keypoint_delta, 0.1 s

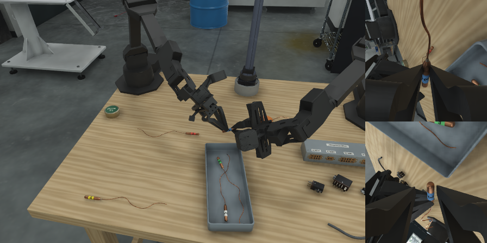R 103 522 621, 67 65 -35, -19 61 77, 23. L 132 528 616, -61 49 62, 19 85 -49, 7. Camera 629, -2 62 78, 100 4 0

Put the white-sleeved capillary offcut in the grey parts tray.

R499506503499501501498500501 L500500500499496502501504498
